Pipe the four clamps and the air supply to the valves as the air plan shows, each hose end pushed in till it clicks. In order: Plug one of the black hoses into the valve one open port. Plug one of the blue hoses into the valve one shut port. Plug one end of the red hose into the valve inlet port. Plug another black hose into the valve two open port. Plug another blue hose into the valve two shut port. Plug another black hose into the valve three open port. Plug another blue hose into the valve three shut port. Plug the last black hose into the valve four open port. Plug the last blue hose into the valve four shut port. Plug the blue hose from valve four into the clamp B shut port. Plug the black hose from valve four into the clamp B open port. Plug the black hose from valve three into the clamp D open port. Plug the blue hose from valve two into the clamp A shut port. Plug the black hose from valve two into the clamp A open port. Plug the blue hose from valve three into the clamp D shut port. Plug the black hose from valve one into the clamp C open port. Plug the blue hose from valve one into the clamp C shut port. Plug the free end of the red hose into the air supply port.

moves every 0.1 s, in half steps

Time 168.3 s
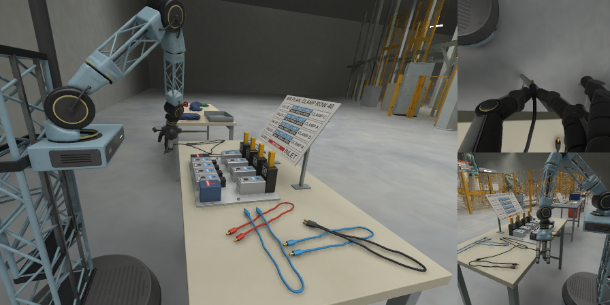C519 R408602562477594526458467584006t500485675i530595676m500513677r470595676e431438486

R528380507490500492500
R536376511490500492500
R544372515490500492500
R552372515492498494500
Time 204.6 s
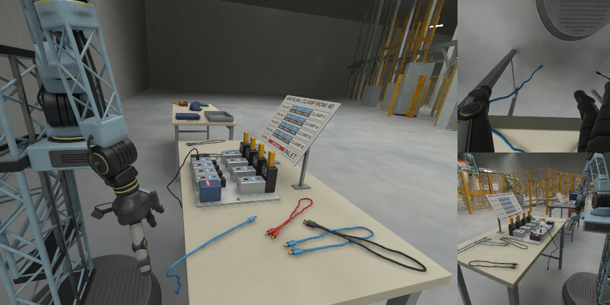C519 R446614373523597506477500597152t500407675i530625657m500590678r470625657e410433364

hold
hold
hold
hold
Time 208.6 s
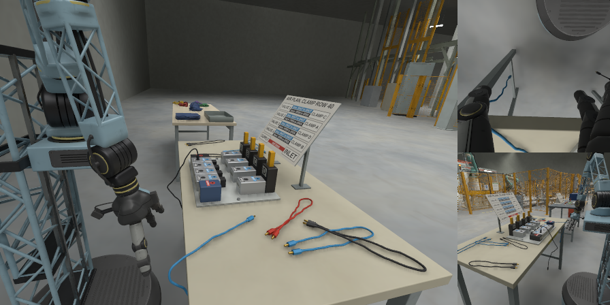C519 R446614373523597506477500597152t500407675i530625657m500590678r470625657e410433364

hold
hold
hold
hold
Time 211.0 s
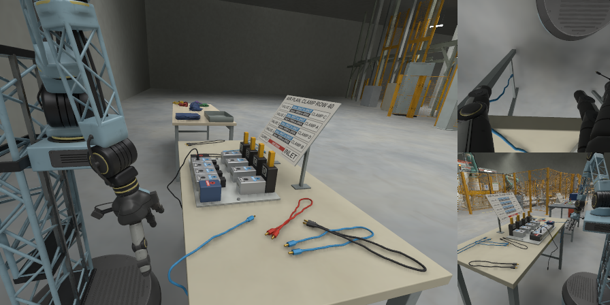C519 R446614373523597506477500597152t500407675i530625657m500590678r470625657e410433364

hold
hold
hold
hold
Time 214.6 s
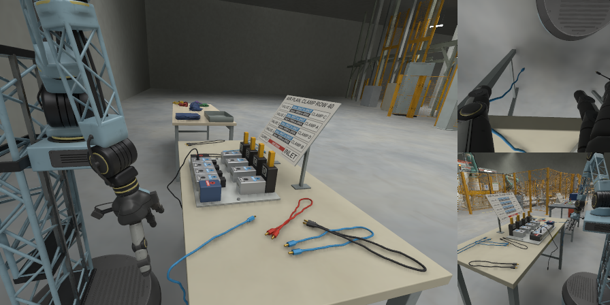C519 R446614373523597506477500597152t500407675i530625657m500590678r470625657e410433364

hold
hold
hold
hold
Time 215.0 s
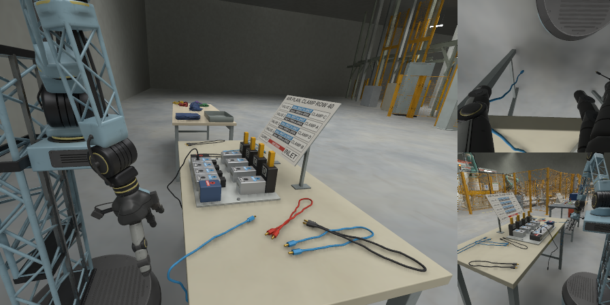C519 R446614373523597506477500597152t500407675i530625657m500590678r470625657e410433364

hold
hold
hold
hold
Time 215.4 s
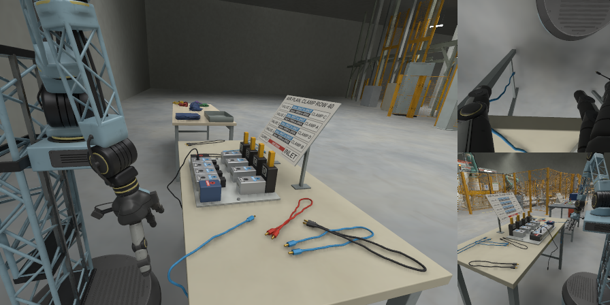C519 R446614373523597506477500597152t500407675i530625657m500590678r470625657e410433364

hold
hold
hold
hold
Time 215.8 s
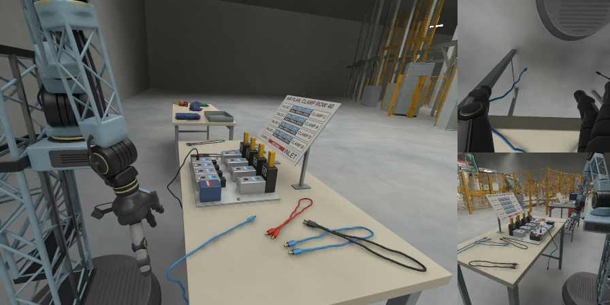C519 R446614373523597506477500597152t500407675i530625657m500590678r470625657e410433364

hold
hold
hold
hold
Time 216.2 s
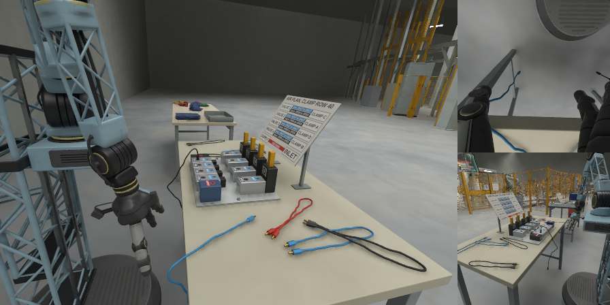C519 R446614373523597506477500597152t500407675i530625657m500590678r470625657e410433364

hold
hold
hold
hold
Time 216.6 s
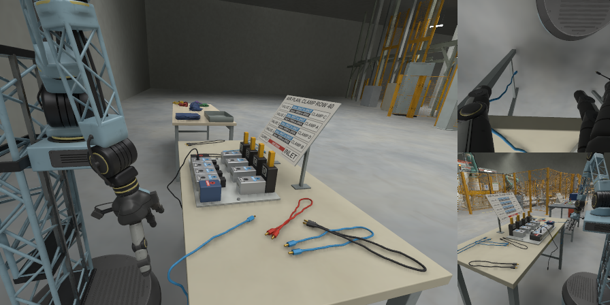C519 R446614373523597506477500597152t500407675i530625657m500590678r470625657e410433364

hold
hold
hold
hold
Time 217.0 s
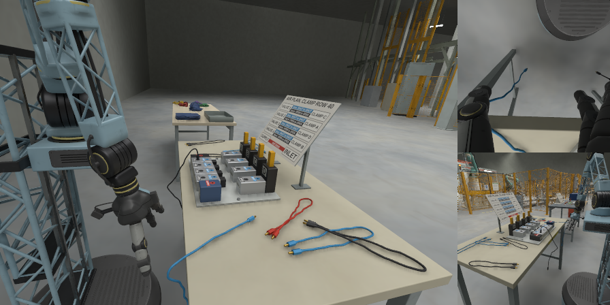C519 R446614373523597506477500597152t500407675i530625657m500590678r470625657e410433364

hold
hold
hold
hold
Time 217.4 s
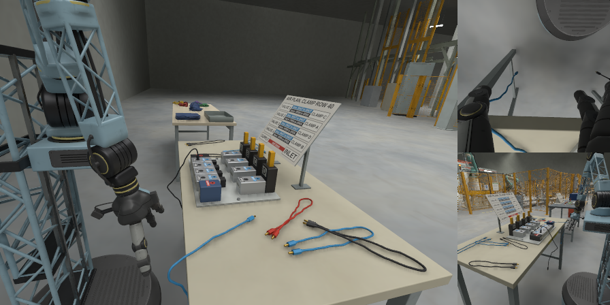C519 R446614373523597506477500597152t500407675i530625657m500590678r470625657e410433364

hold
hold
hold
hold
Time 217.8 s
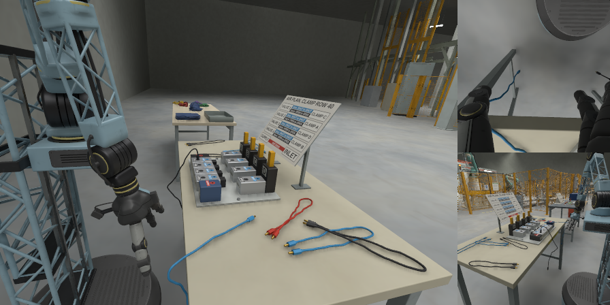C519 R446614373523597506477500597152t500407675i530625657m500590678r470625657e410433364

hold
hold
hold
hold
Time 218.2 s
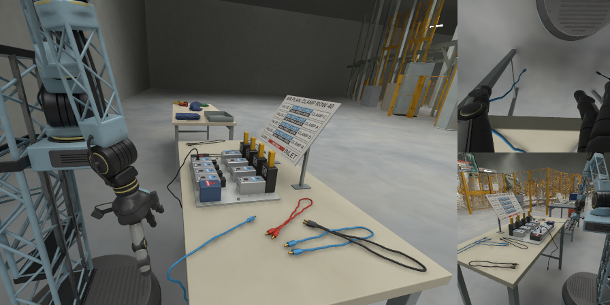C519 R446614373523597506477500597152t500407675i530625657m500590678r470625657e410433364

hold
hold
hold
hold
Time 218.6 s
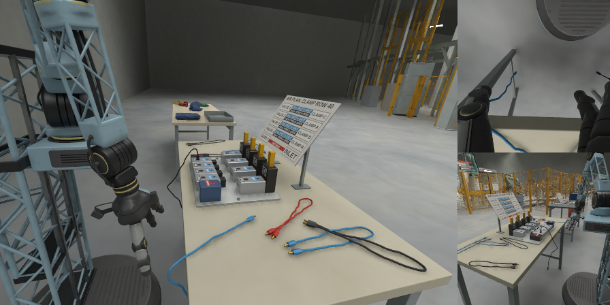C519 R446614373523597506477500597152t500407675i530625657m500590678r470625657e410433364

hold
hold
hold
hold
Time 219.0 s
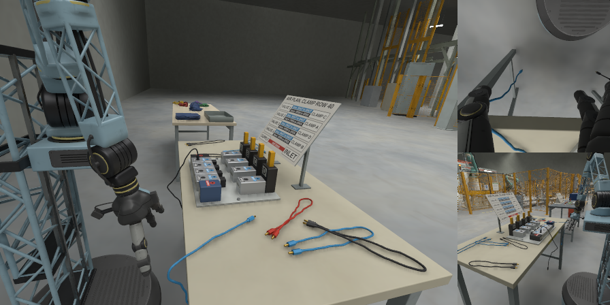C519 R446614373523597506477500597152t500407675i530625657m500590678r470625657e410433364

hold
hold
hold
hold
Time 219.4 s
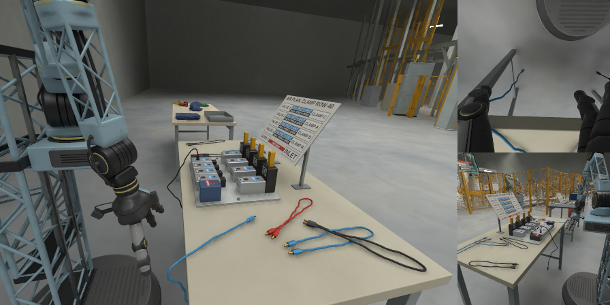C519 R446614373523597506477500597152t500407675i530625657m500590678r470625657e410433364

hold
hold
hold
hold
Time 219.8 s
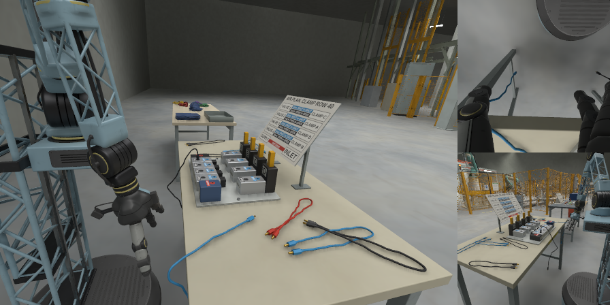C519 R446614373523597506477500597152t500407675i530625657m500590678r470625657e410433364

hold
hold
hold
hold
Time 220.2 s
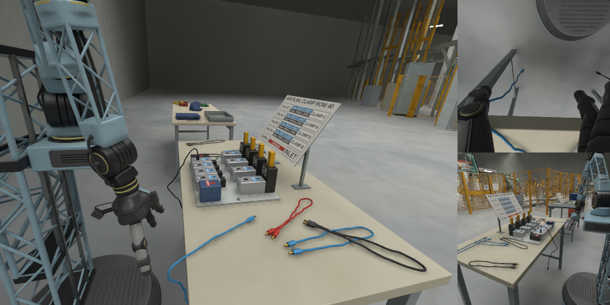C519 R446614373523597506477500597152t500407675i530625657m500590678r470625657e410433364

hold
hold
hold
hold
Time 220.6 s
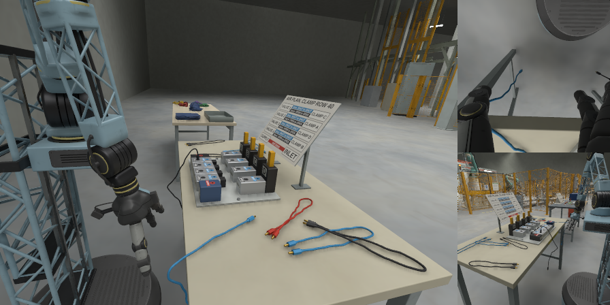C519 R446614373523597506477500597152t500407675i530625657m500590678r470625657e410433364

hold
hold
hold
hold
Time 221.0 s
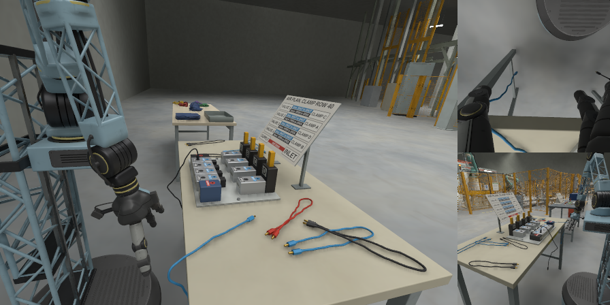C519 R446614373523597506477500597152t500407675i530625657m500590678r470625657e410433364

hold
hold
hold
hold
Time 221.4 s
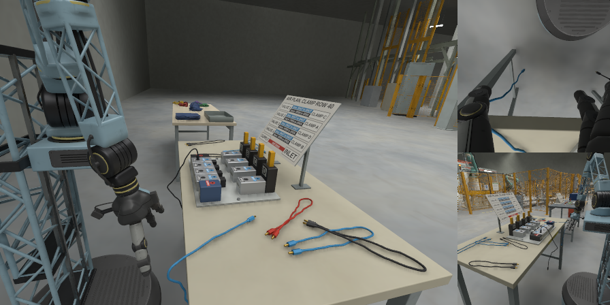C519 R446614373523597506477500597152t500407675i530625657m500590678r470625657e410433364

hold
hold
hold
hold
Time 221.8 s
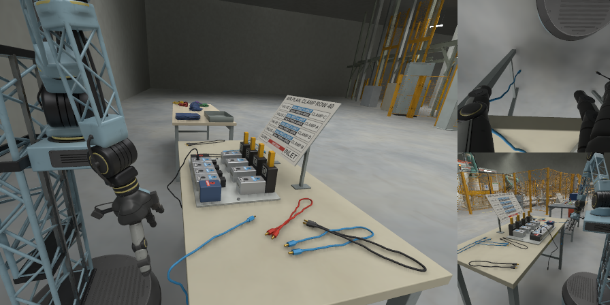C519 R446614373523597506477500597152t500407675i530625657m500590678r470625657e410433364

hold
hold
hold
hold
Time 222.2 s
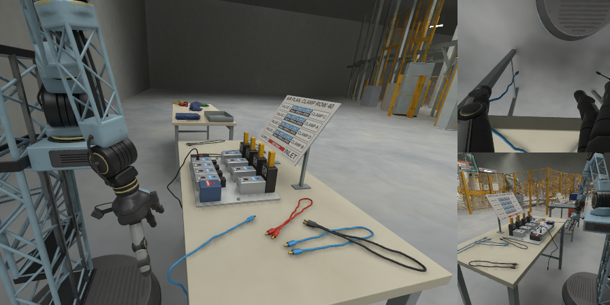C519 R446614373523597506477500597152t500407675i530625657m500590678r470625657e410433364

hold
hold
hold
hold
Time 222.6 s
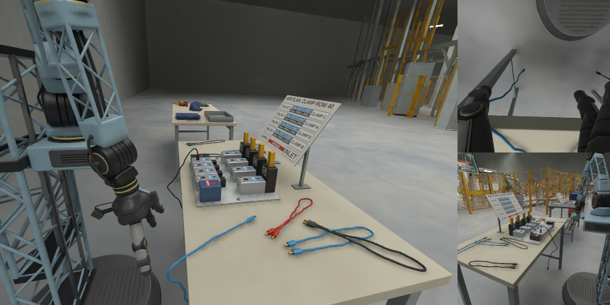C519 R446614373523597506477500597152t500407675i530625657m500590678r470625657e410433364

hold
hold
hold
hold
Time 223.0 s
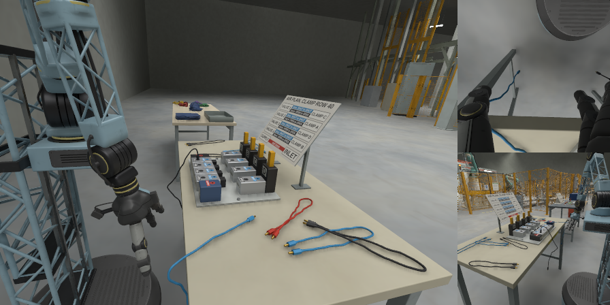C519 R446614373523597506477500597152t500407675i530625657m500590678r470625657e410433364

hold
hold
hold
hold
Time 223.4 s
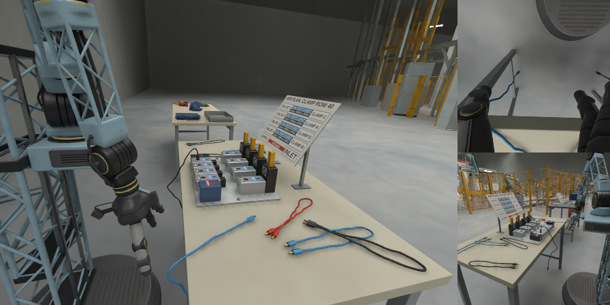C519 R446614373523597506477500597152t500407675i530625657m500590678r470625657e410433364

hold
hold
hold
hold
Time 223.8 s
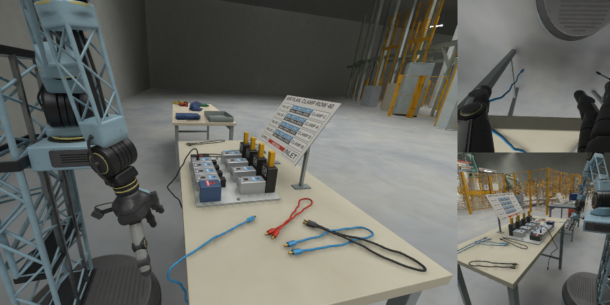C519 R446614373523597506477500597152t500407675i530625657m500590678r470625657e410433364

hold
hold
hold
hold
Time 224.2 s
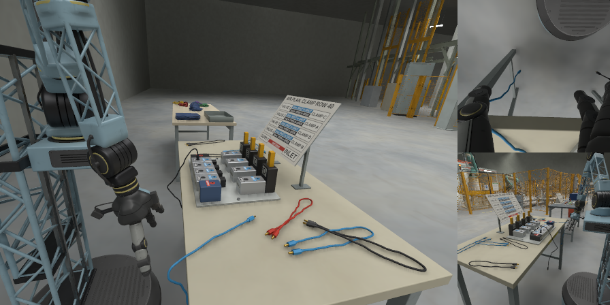C519 R446614373523597506477500597152t500407675i530625657m500590678r470625657e410433364

hold
hold
hold
hold
